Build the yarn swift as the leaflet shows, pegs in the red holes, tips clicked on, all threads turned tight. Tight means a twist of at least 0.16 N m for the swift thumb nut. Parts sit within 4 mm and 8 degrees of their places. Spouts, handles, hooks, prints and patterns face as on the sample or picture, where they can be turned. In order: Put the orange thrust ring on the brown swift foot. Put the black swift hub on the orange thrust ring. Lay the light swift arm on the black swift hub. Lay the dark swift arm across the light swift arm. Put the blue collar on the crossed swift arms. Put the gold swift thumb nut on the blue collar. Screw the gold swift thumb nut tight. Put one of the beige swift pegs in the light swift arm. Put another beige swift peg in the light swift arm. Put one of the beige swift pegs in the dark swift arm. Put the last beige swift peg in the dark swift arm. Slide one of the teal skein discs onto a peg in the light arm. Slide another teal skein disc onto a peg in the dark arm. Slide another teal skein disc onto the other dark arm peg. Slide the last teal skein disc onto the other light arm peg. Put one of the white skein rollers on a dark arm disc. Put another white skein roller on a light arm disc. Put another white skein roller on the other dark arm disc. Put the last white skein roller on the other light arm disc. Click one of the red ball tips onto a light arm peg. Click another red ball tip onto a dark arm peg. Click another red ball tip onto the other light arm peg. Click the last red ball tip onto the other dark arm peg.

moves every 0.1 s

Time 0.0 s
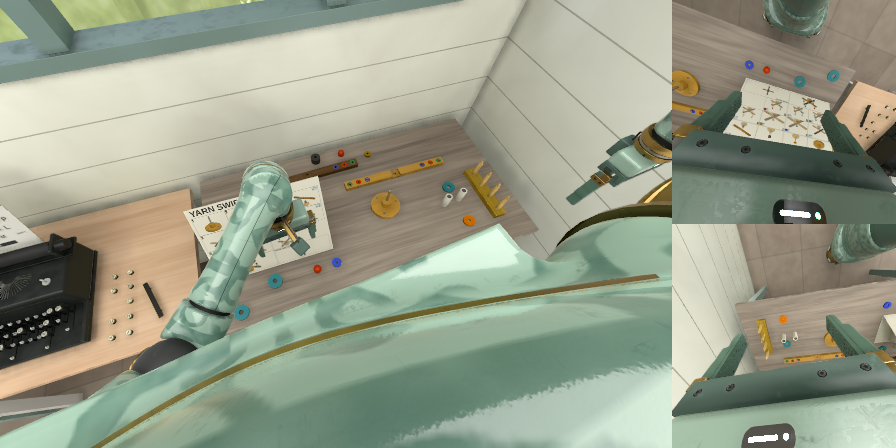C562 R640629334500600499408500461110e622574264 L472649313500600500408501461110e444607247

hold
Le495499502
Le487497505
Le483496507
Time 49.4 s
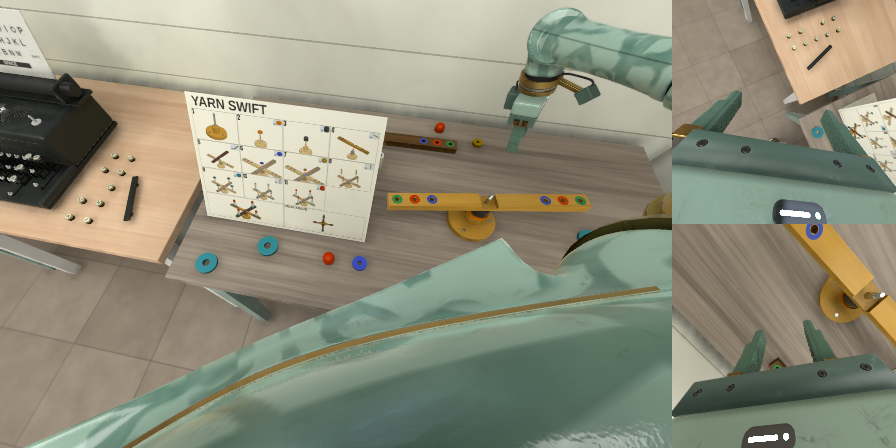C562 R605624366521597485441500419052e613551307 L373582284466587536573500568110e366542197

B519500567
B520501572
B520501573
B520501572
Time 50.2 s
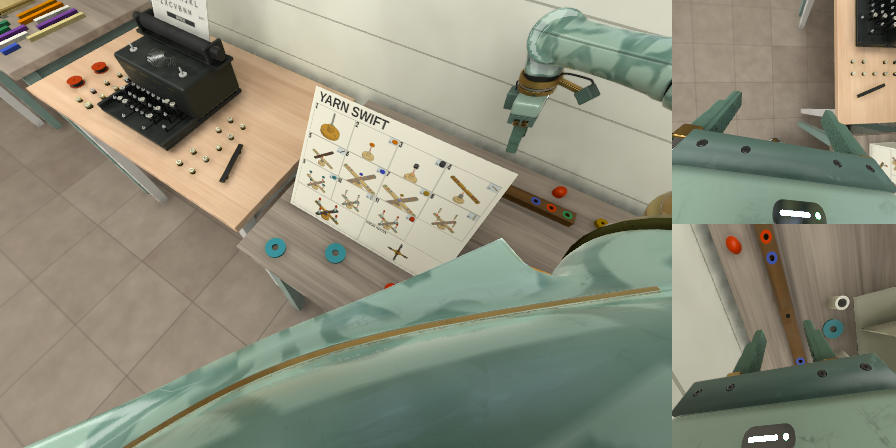C562 R605624366521597484441500419052e613551307 L373582284466587536573500568110e366542197

B507500524
B502500510
hold
hold
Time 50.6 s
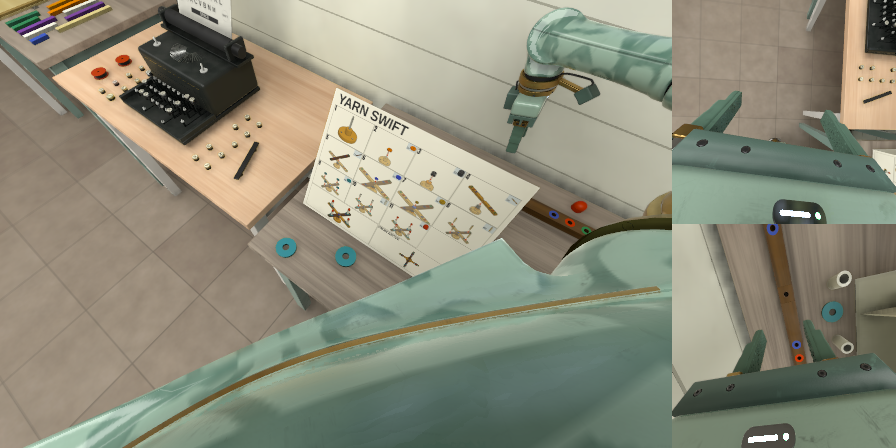C562 R605623366521597485441500419052e613551307 L373582284466587536573500568110e366542197

hold
hold
hold
hold
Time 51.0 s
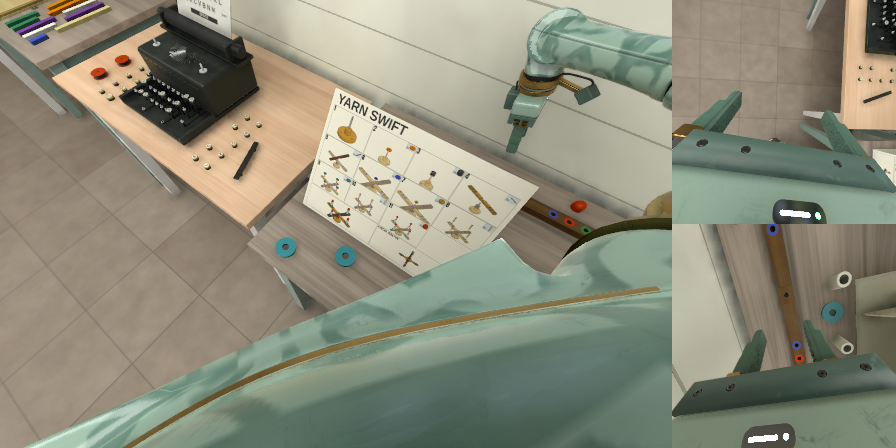C562 R605623366521597485441500419052e613551307 L373582284466587536573500568110e366542197

R501510498
R501522497
R501533496
R502540495
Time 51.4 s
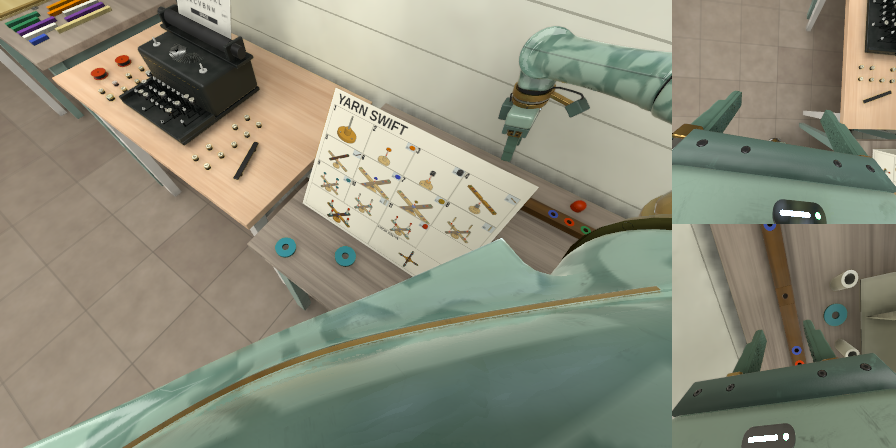C562 R605632365521597485441500419052e612554308 L373582284466587536573500568110e366542197

R502543494
R501541495
R501533497
R501524498
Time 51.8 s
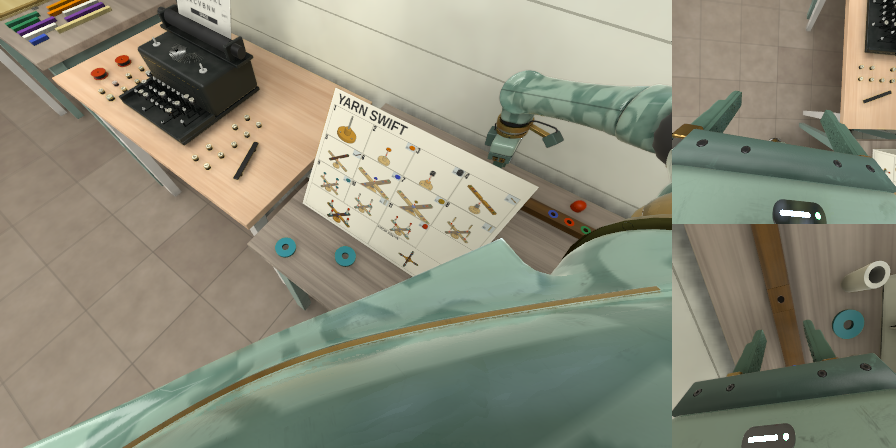C562 R606649363521597484441499419052e608562309 L373582284466587536573500568110e366542197

R500513499
hold
hold
hold
hold
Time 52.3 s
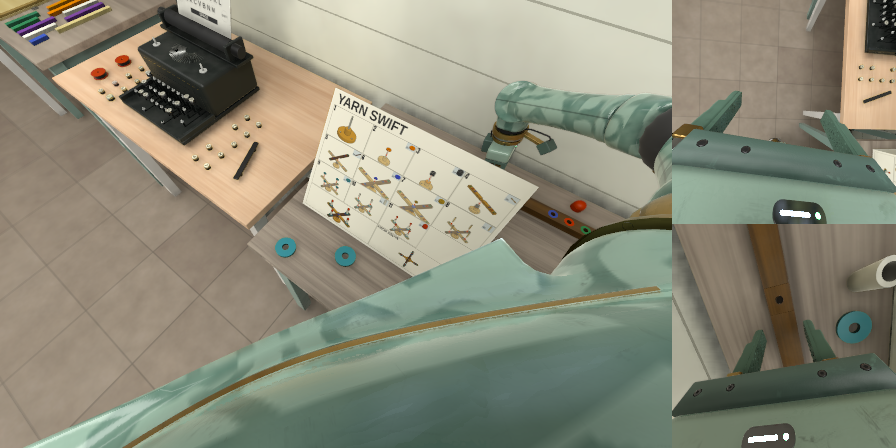C562 R606653363521597485441500419052e607563309 L373582284466587536573500568110e366542197

R500505500
R499511499
R499514499
R500515499
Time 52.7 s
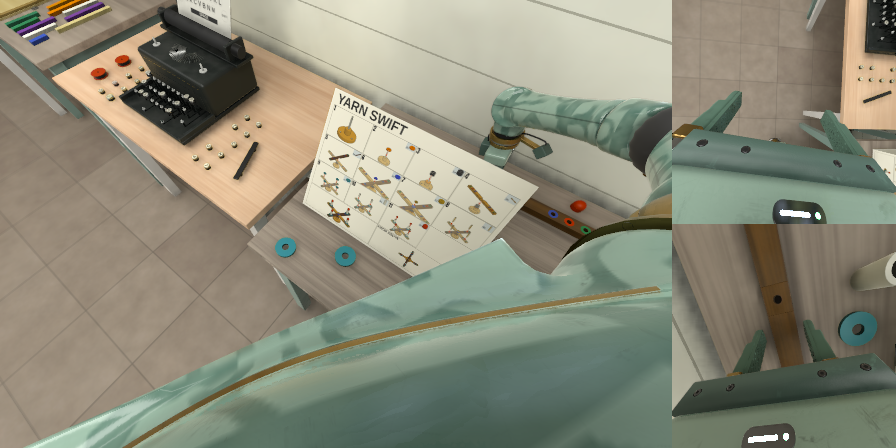C562 R605657363521597485441500419052e605566310 L373582284466587536573500568110e366542197

R501513499
R500510500
R500505500501500500500
hold
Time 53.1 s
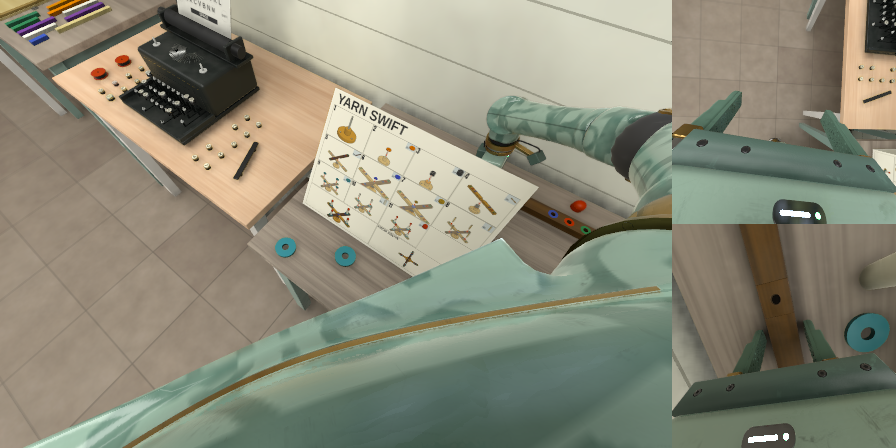C562 R605661362521597485441500419052e603568310 L373582284466587536573500568110e366542197

hold
R500500500500500500460
R500500500500500500460
R500500500500500500460
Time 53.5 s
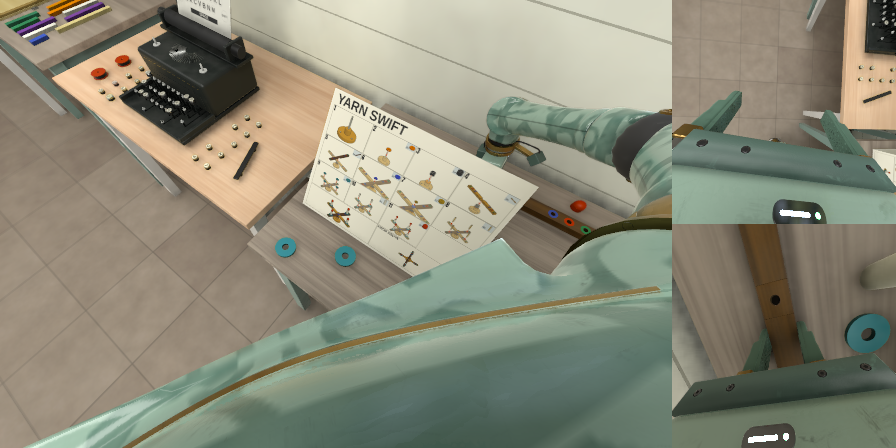C562 R605661362521597485441500419035e603568310 L373582284466587536573500568110e366542197

R500499500500500500490
R500499500500500500490
R500499500500500500490
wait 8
R500488500
R499475500
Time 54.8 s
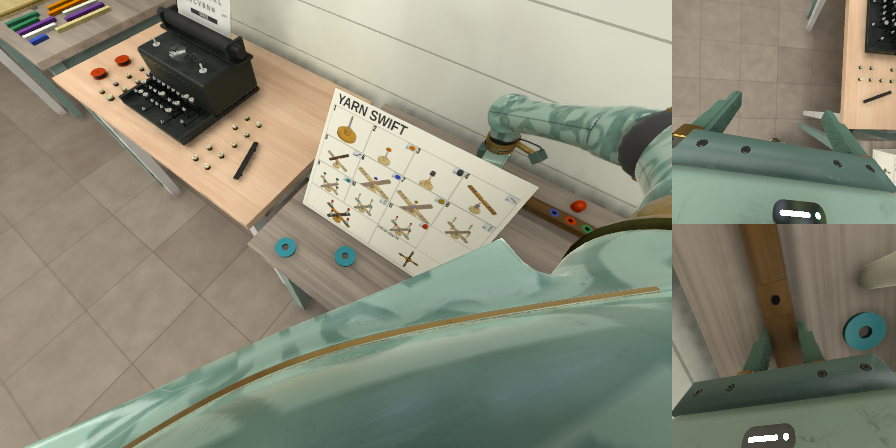C562 R605660362521597485441500419035e603567310 L373582284466587536573500568110e366542197

R500464501
R499457502
R499453502
R499451502
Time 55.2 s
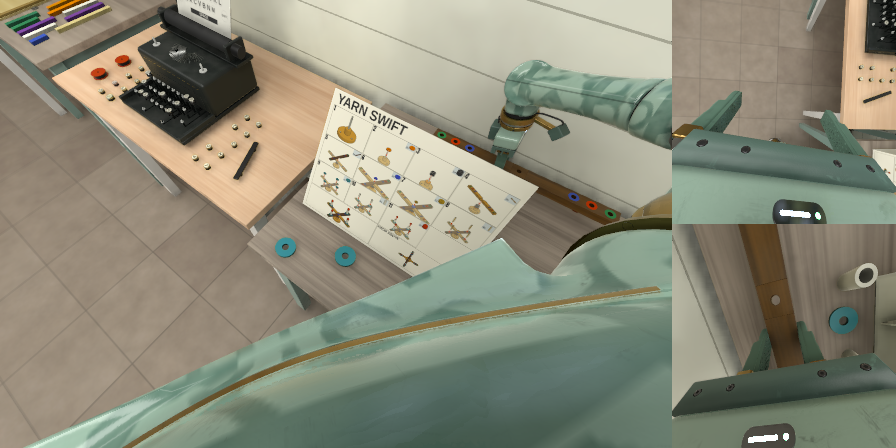C562 R605643363521597486441501419035e610558308 L373582284466587536573500568110e366542197

R499450502
R499450502
R499452503
R499453503
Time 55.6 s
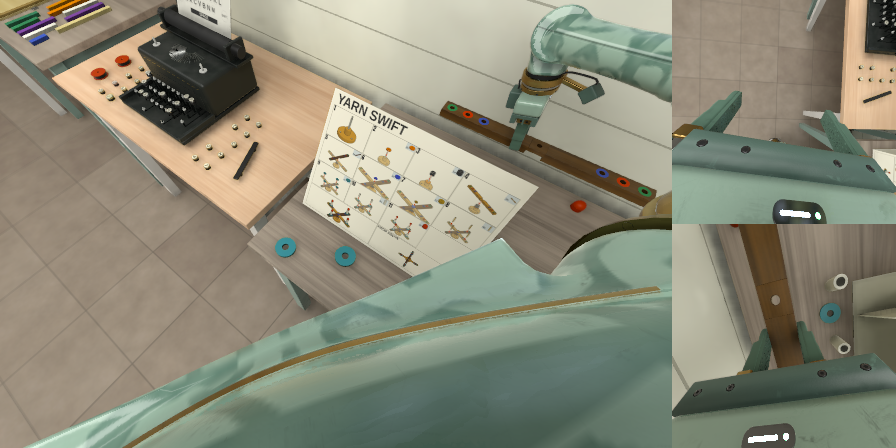C562 R604619365521597486441501419035e614550306 L373582284466587536573500568110e366542197

R499458502
R499467502
R500481501
R500493500
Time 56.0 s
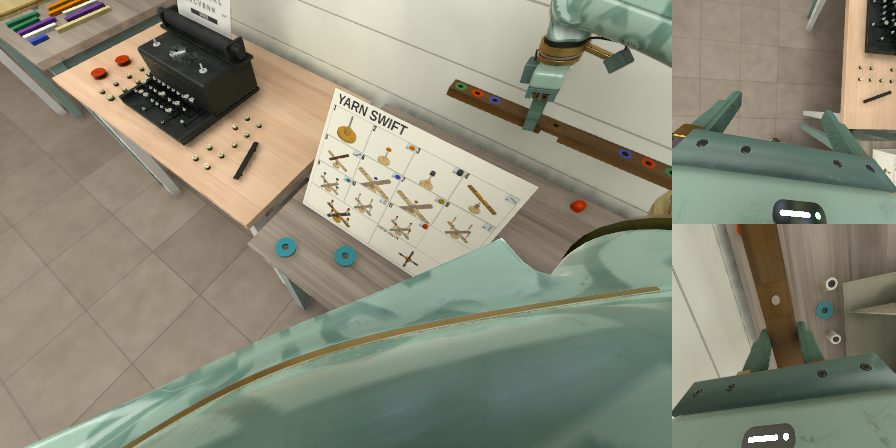C562 R604608366521597485441500419035e616546305 L373582285466587536573500568110e366542197

hold
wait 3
R500500499
hold
hold
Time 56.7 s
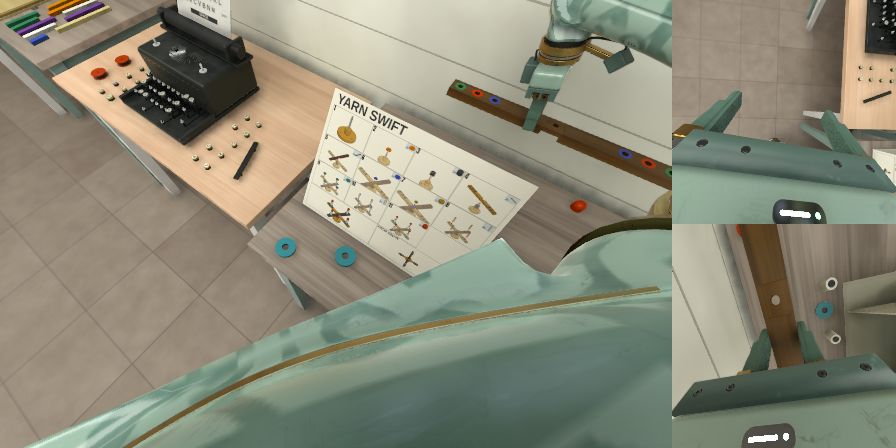C562 R604608365521597485441500419035e616546305 L373582284466587536573500568110e366542197

hold
B497500499
B490501495
B479502490
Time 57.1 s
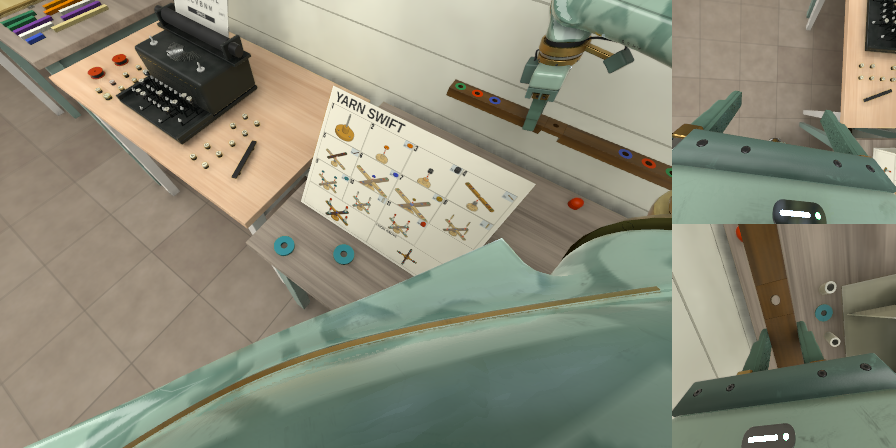C562 R604608365521597485441500419035e615546306 L373582284466587536573500568110e366542197

B468503486
B458505481
B450506477
B443507474
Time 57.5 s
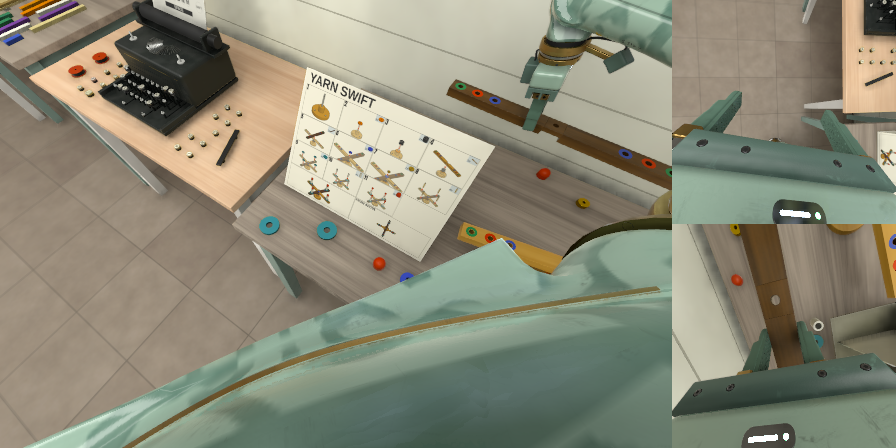C562 R604608365521597485441500419035e614546309 L373582284466587536573500568110e365542199

B438507472
B435508470
B434508469
B435508470
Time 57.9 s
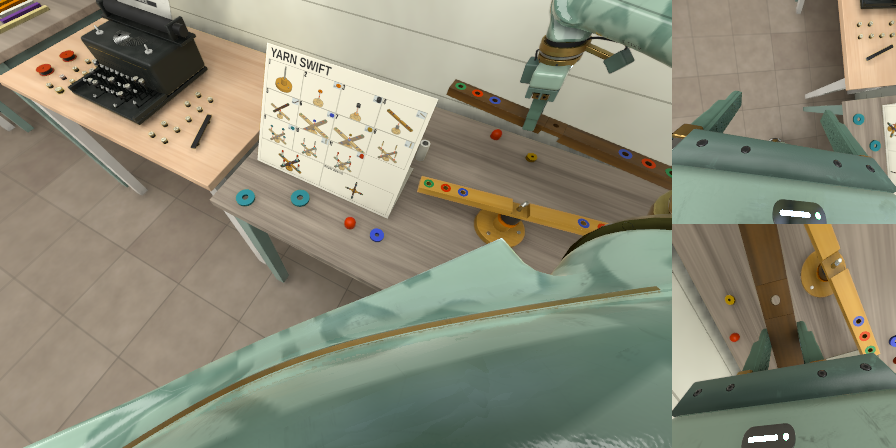C562 R604608366520597485441500419035e613546310 L373582285466587536573500568110e365542199

B436507471
B441507473
B449506476
R499500502499500499500 B456505480
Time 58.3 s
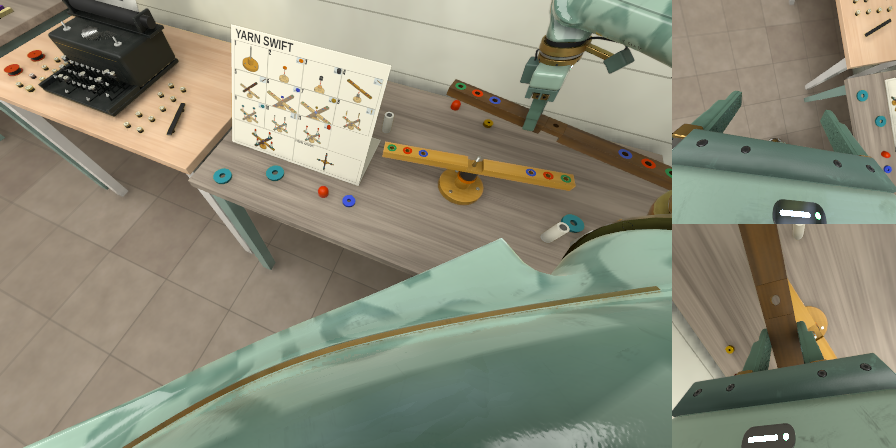C562 R604608366520597485441500419035e614546309 L373582285465586537573500568110e365542199

B466503485
B476502489
B487501494
hold
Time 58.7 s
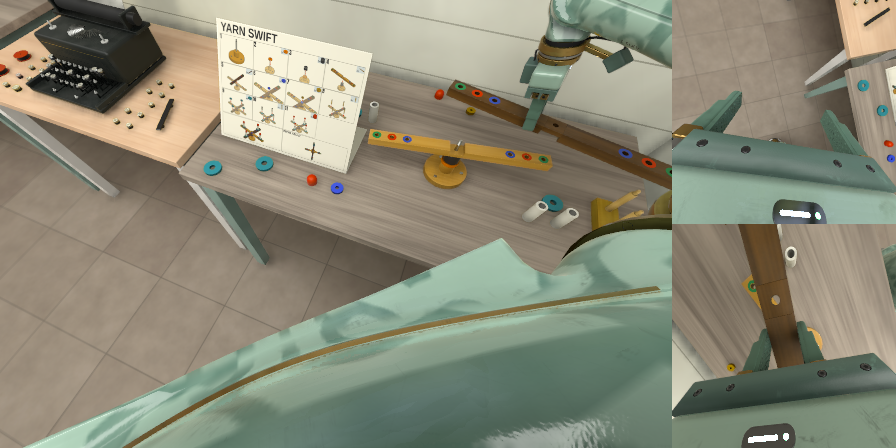C562 R604608366521597485441500419035e615546306 L373582285465586537573500568110e365542198

hold
hold
hold
hold
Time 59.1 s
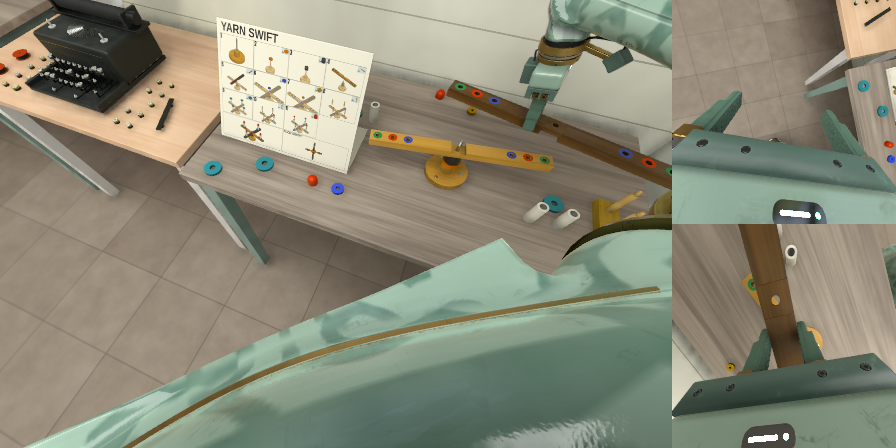C562 R604608366521597485441500419035e615546306 L373582284466587536573500568110e366542197

hold
hold
R499500500500496500500
R498502499500491500500
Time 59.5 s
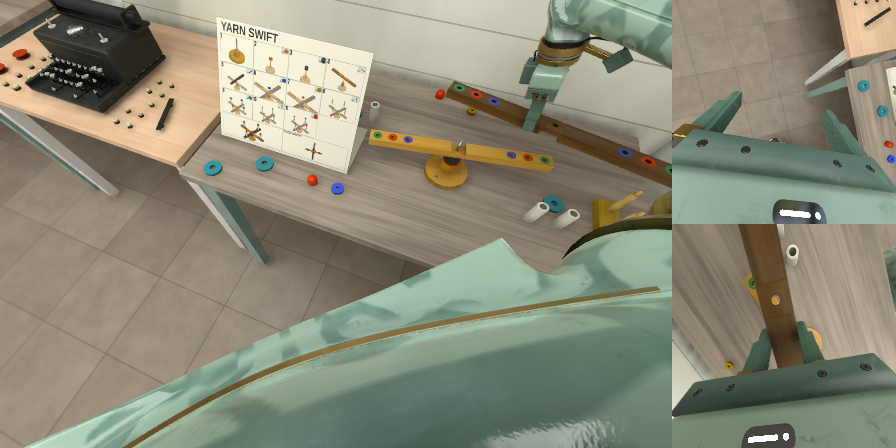C562 R604608366521597486445500417035e615546305 L373582284466587536573500568110e366542197

R496503498500486500500
R495504499500483499500
R495505499500482499500
R495505499500482500500
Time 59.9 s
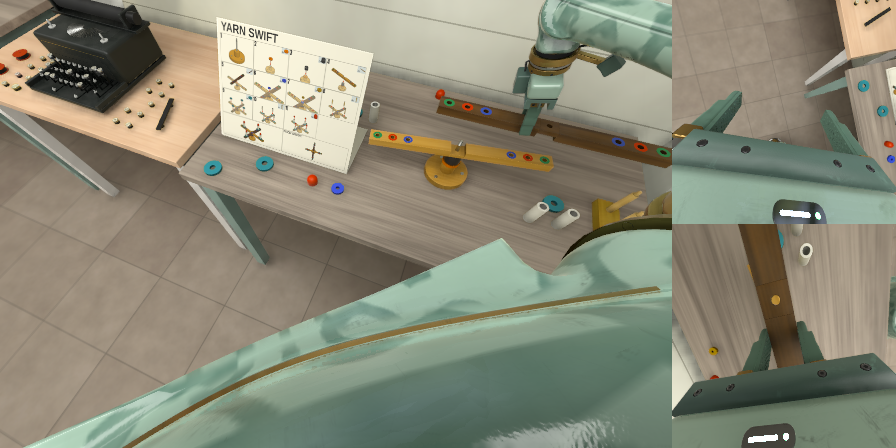C562 R602611365525597492468500405035e616546304 L373582284466587536573500568110e366542197

R495504498500482500500
R495504498500482500500
R494505499500482500500
R494505499500482500500
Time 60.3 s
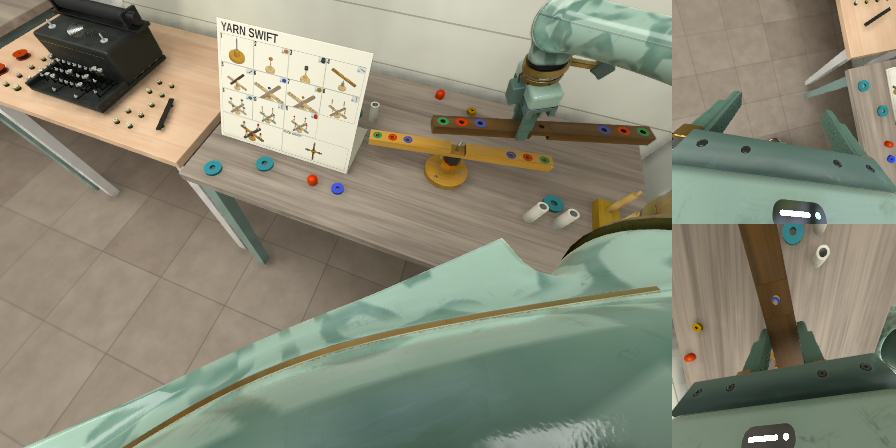C562 R599613365526597499495500400035e618546302 L373582284466587536573500568110e366542197

R495505499500482499500
R495505499500482499500
R494505498500482500500
R494504498500482500500
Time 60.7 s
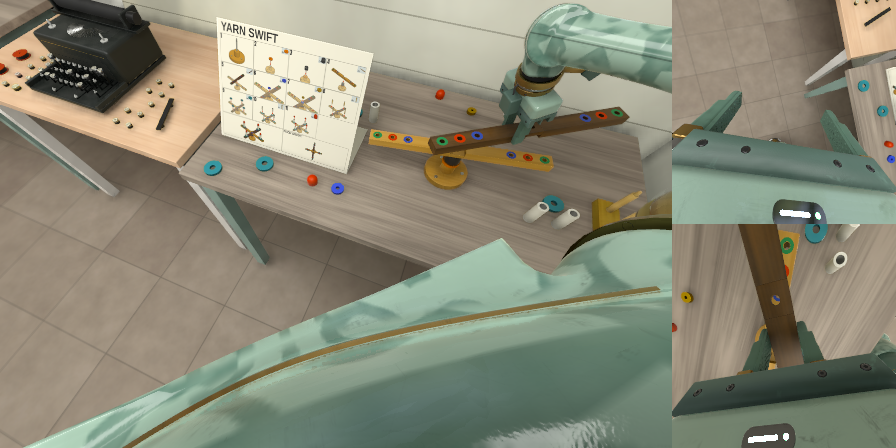C562 R597616365525597506523500403035e619546301 L373582284466587536573500568110e366542197

R494504499500481500500
R494505499500482500500
R494505499500482500500
R494505499500482500500
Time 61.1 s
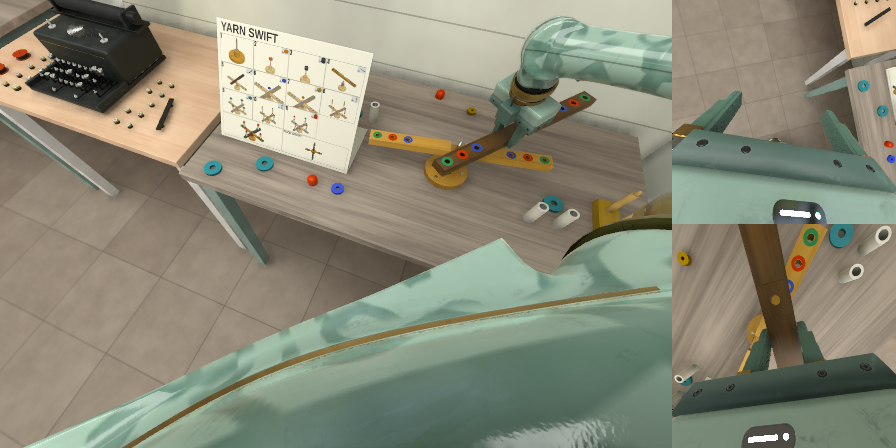C562 R594618364522597513550500413035e620545299 L373582284466587536573500568110e366542197

R494504498500482499500
R494505498500482499500
R493505499501481500500
R494504499501482500500
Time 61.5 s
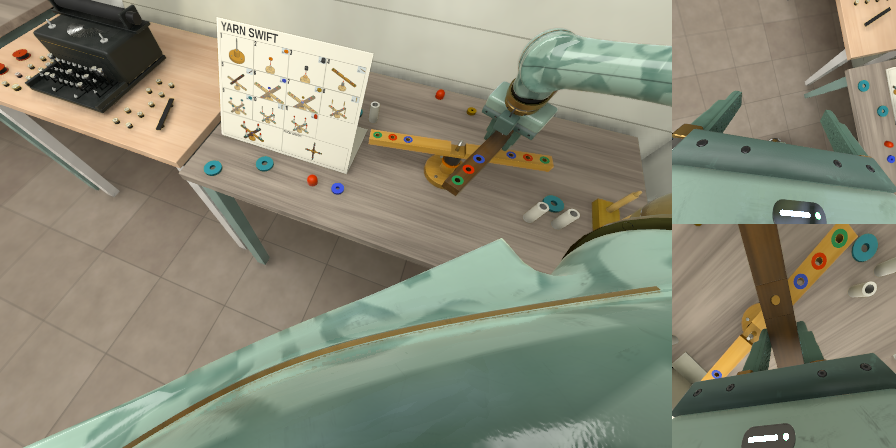C562 R591621364518597519572500431035e621544298 L373582284466587536573500568110e366542197

R494504498500482500500
R494505498500482500500
R493505498500482500500
R493505498500482500500
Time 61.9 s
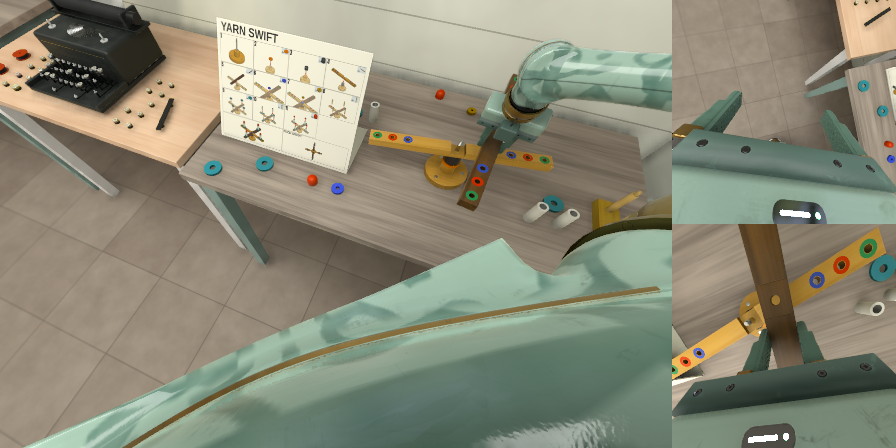C562 R589624363512597522589500454035e622543297 L373582284466587536573500568110e366542197

R493504498501482500500
R494504498501483500500
R495504498500486500500
R497502499500490500500
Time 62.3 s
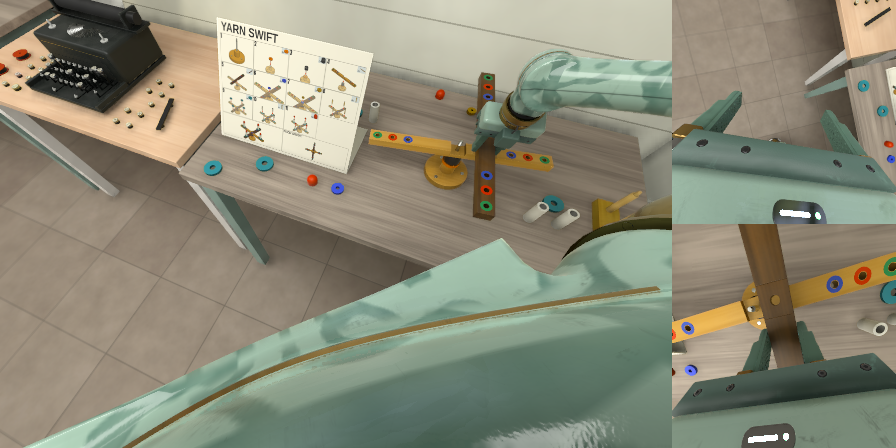C562 R586626363506597525597500476035e622543296 L373582284466587536573500568110e366542197

R498500499501495500500
hold
R500499500500500500500
hold
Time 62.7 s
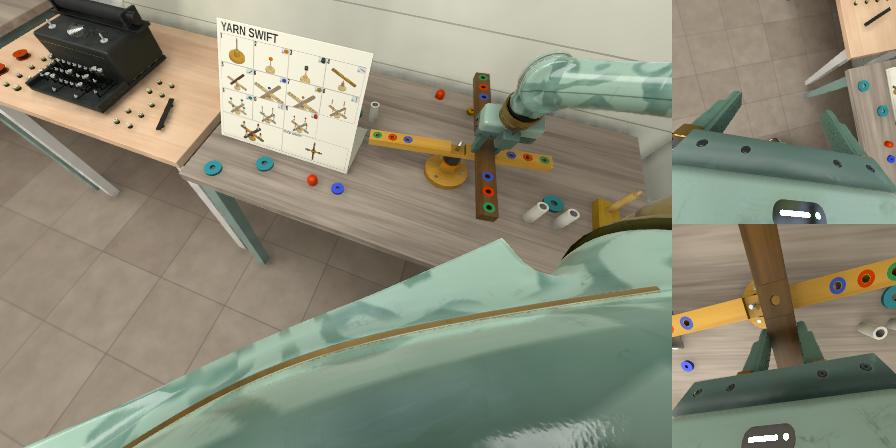C562 R586626363506597525598500479035e622543296 L373582284466587536573500568110e366542197

hold
R500499500501500500500
hold
R495499500
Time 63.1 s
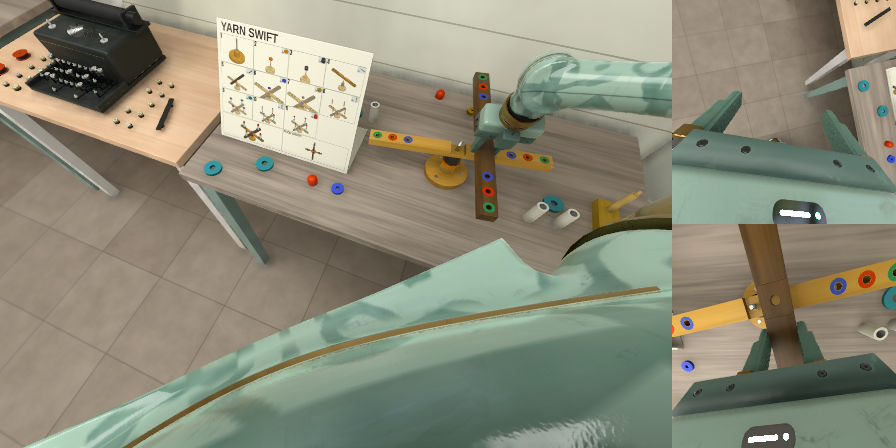C562 R586626363506597525598500479035e622543296 L373582284466587536573500568110e366542197

R486500502500499500500
R480501504
R477503504
R482505503
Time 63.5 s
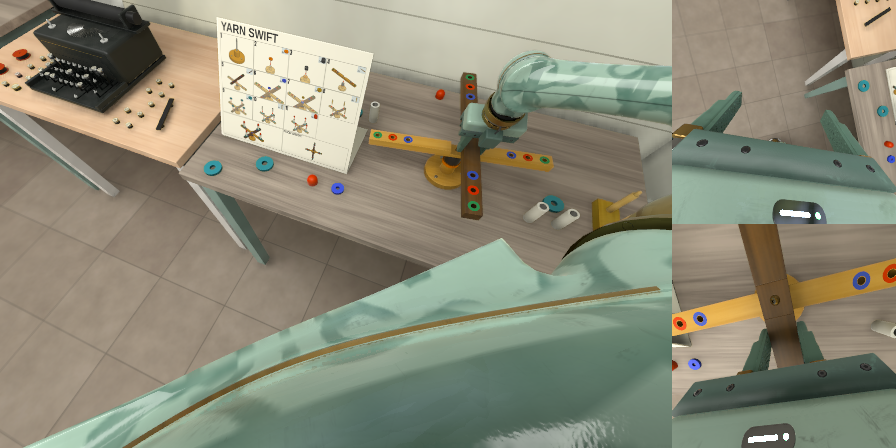C562 R578627364505597525598500480035e620547299 L373582284466587536573500568110e366542197

R490507501
R497508500500500500500
R500508500
R500508500
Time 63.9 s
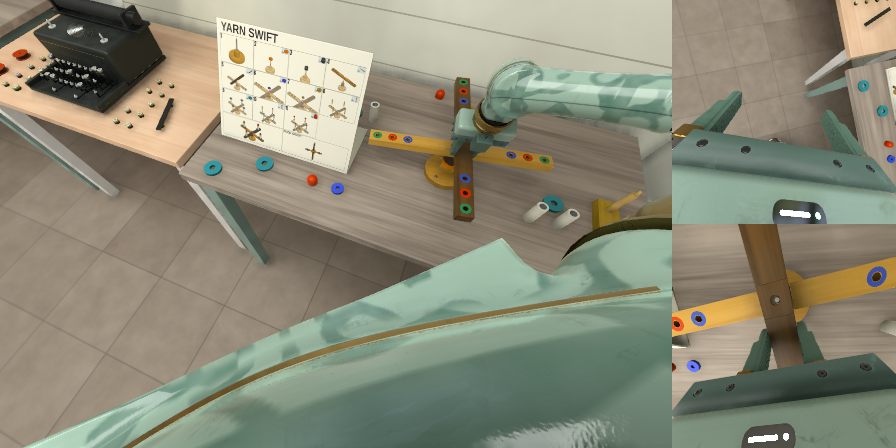C562 R576631365505597525598500480035e618550301 L373582284466587536573500568110e366542197

R500508499
R500509499
R500512500
R500514500
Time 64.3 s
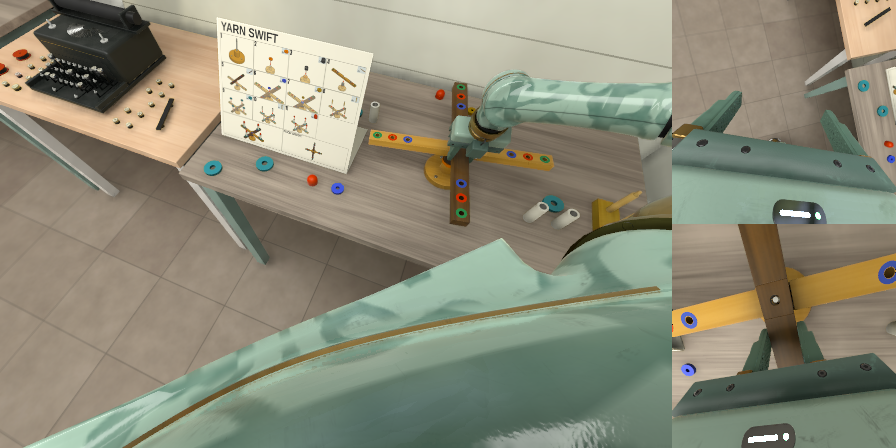C562 R576636365505597525598500479036e617553302 L373582285466587536573500568110e366542197

R501515499
R500512500
R500505500
R500500499
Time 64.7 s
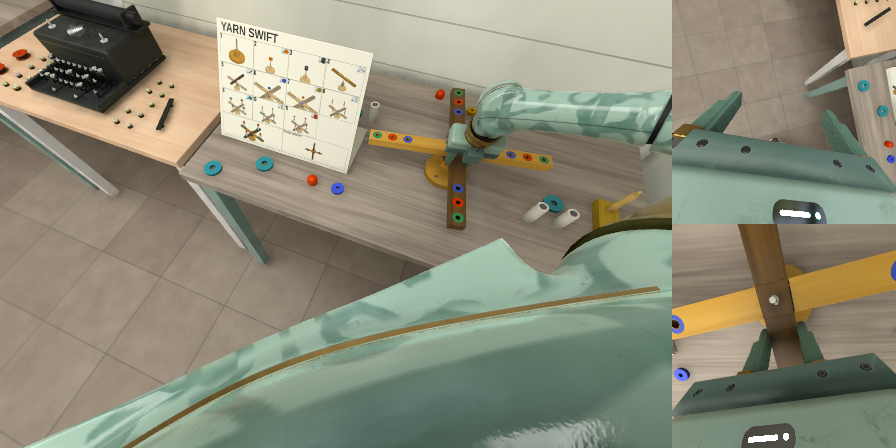C562 R576640365505597525598500480035e616555302 L373582284466587536573500568110e366542197

hold
hold
R500500500499500500517
hold
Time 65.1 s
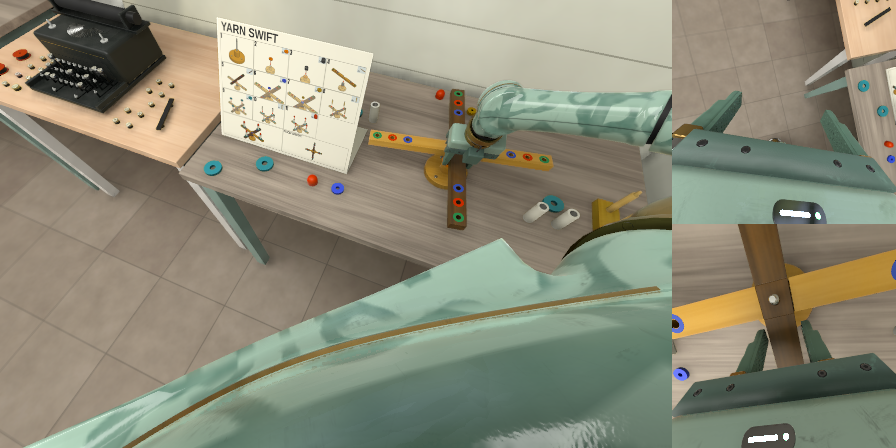C562 R576640365505597524598500480052e616555302 L373582284466587536573500568110e366542197

hold
hold
R500492499
R500479499
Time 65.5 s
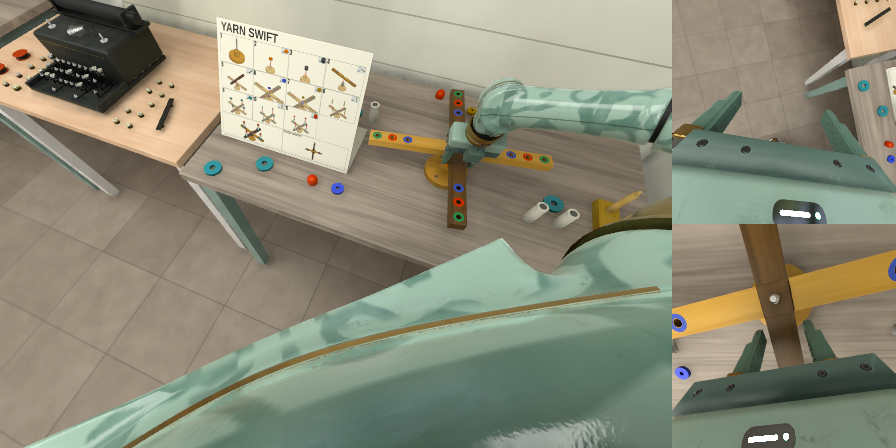C562 R576638364506597524598499480052e616555302 L373582284466587536573500568110e366542197

R494469500501498500500
R481467499502494500500
R466475498504491500500
R453490499505489500500e487510514
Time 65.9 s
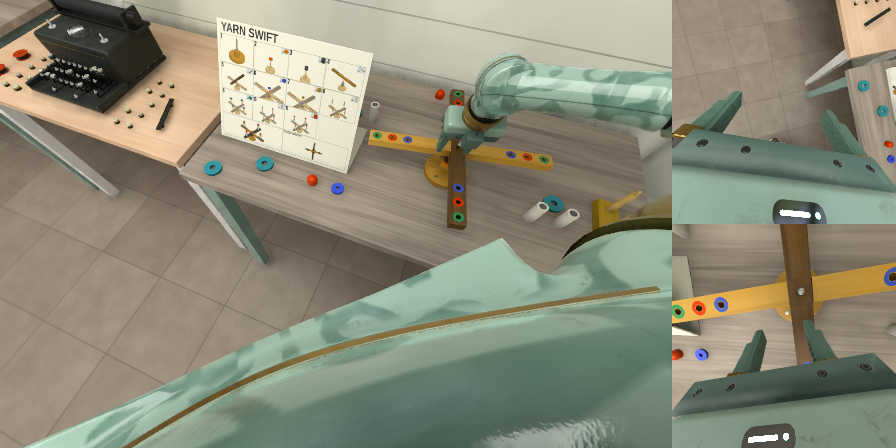C562 R568627364504596528599500487052e617551302 L373582285466587536573500568110e366542197

R444502499505487500500
R442508498505487500500
R443510497505487500500
R443511497505487500500
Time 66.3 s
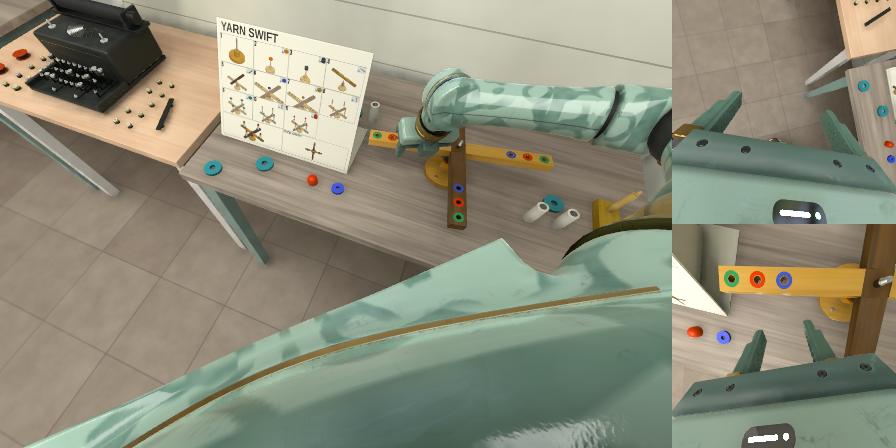C562 R544629364498594535600500506052e607561310 L373582284466587536573500568110e366542197

R444513497505486501500
R445515498506486501500
R446518498506487502500
R446521497505487502500
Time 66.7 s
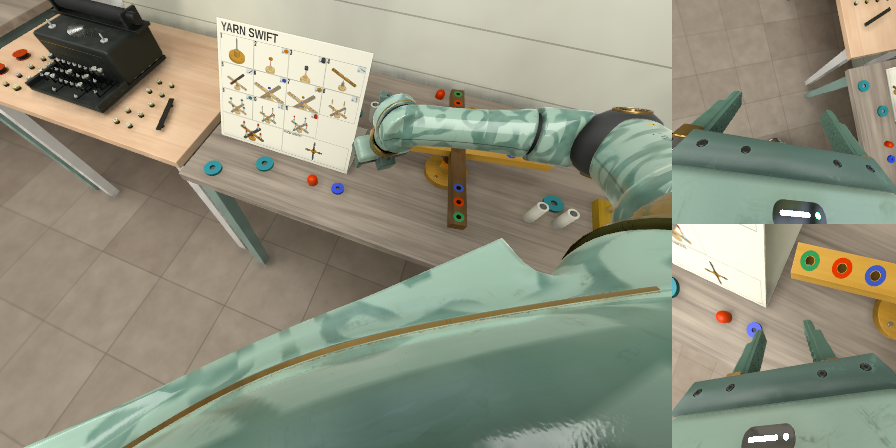C562 R517637363488590541596500529052e593572316 L373582284466587536573500568110e366542197

R451526497505487502500
R457533498505487502500
R469535498504489502500
R484532499503492502500
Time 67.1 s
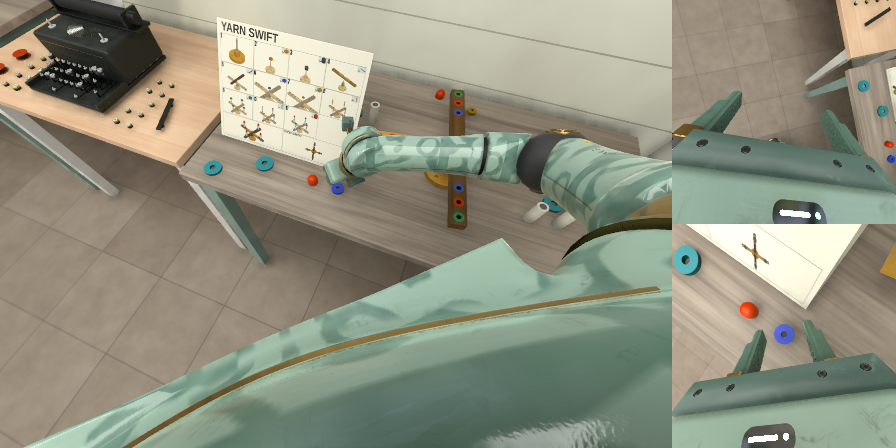C562 R500650362479587544589500545052e580582317 L373582284466587536573500568110e366542197

R495524499502496502500
R500511500501498501500
hold
R501500500
hold
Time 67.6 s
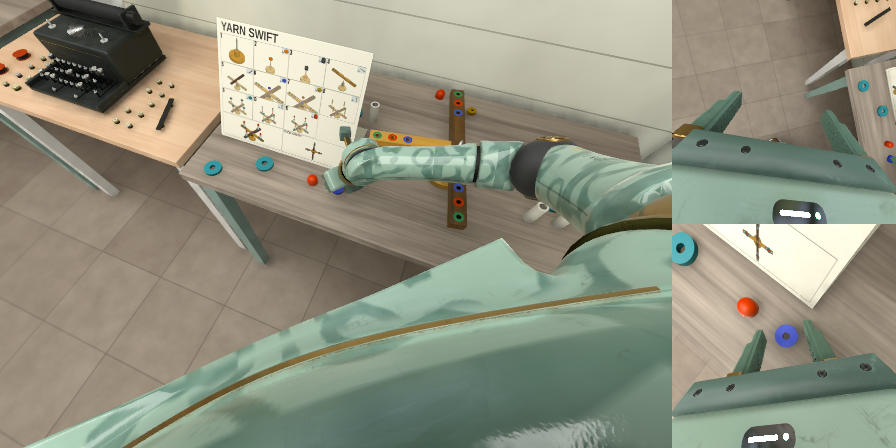C562 R500655362476586544588500547052e578584315 L373582284466587536573500568110e366542197

R501504500
R501510499500501500500
R500513499
R500513499
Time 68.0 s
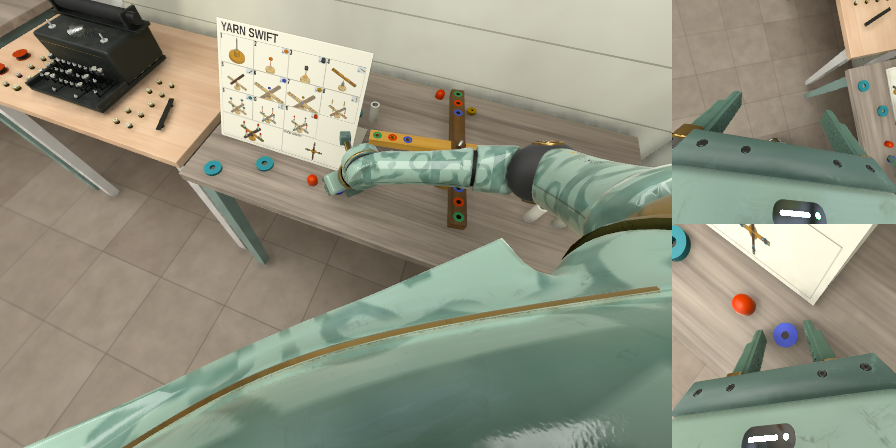C562 R500659362477587544588500547052e577586315 L373582284466587536573500568110e366542197

R500509500
R500504500
hold
hold
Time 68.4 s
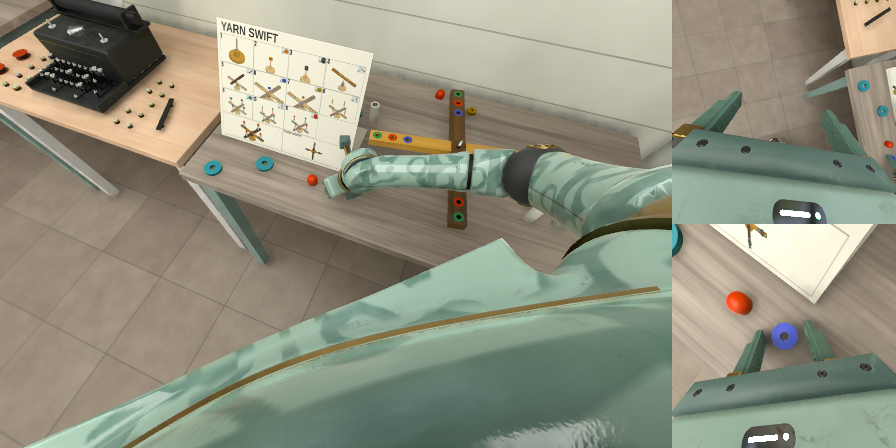C562 R500661362477586544588500547052e576587314 L373582284466587536573500568110e366542197

R501500499500500500460
R501500499500500500460
R500500500500500500462
hold
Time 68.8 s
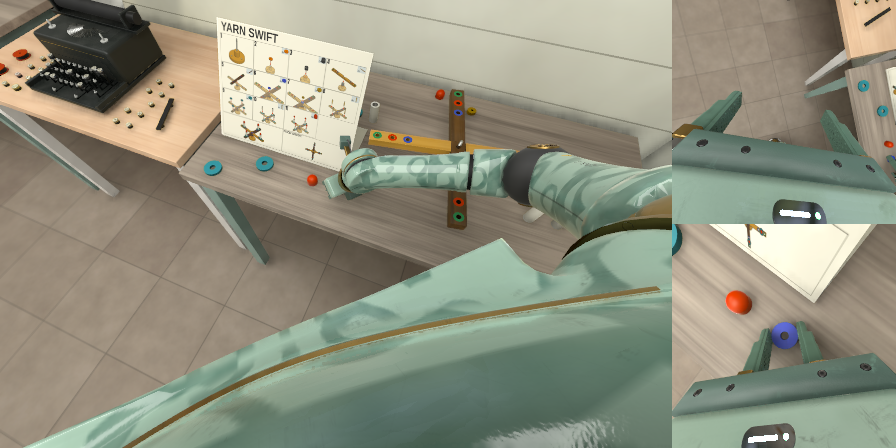C562 R500661362477586544588500547035e576587314 L373582284466587536573500568110e366542197

hold
hold
R503487500500503500500
R508473501500506500500
R522466503500511500500
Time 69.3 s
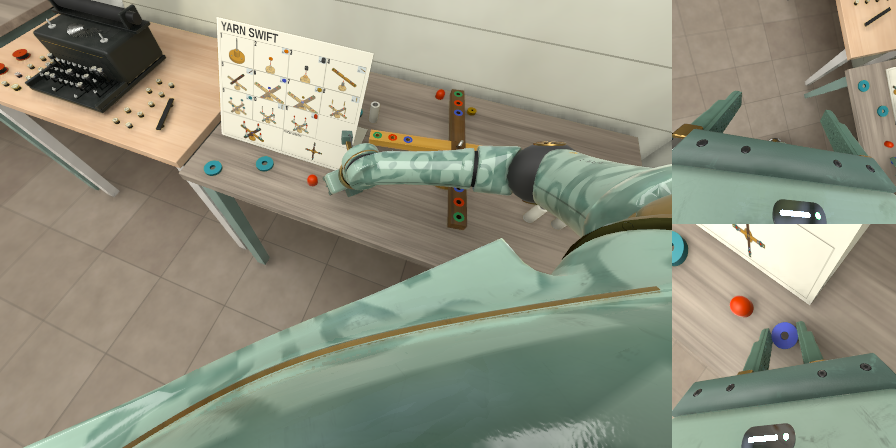C562 R501656362479586546590500543035e578585314 L373582284466587536573500568110e366542197

R536466504500515500500
R546469505500516500500
R551474506499517500500
R555478506499517500500
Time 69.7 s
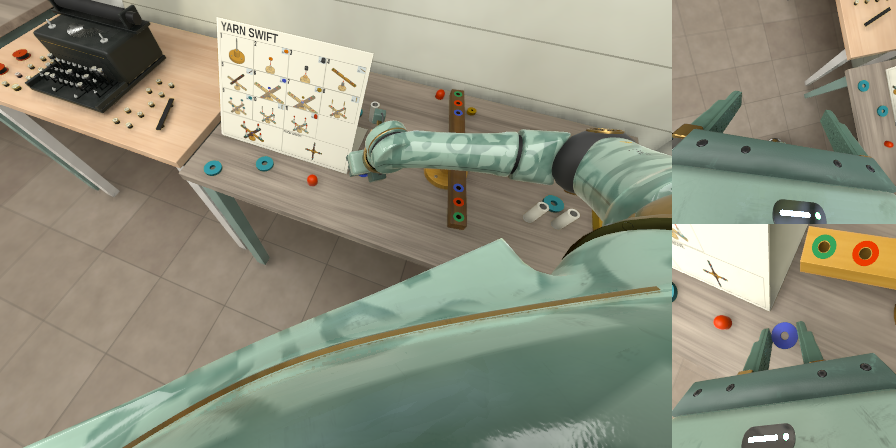C562 R519642364489586549598500521035e592578313 L373582285466587536573500568110e366542197

R556481506500517500500
R556483506500517500500
R557484506500518499500
R557484506500517499500
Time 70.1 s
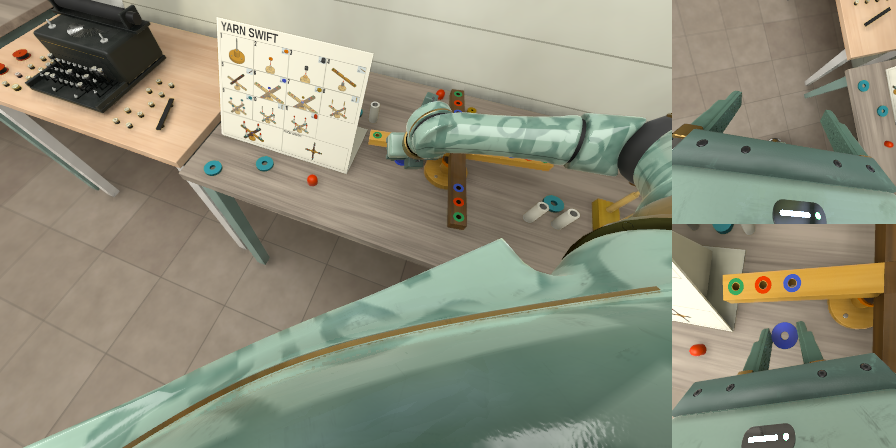C562 R543635367502586550600501496035e605568308 L373582284466587536573500568110e366542197

R557484506500517500500
R556485506499517500500
R552486505499516500500
R543488504500513500500
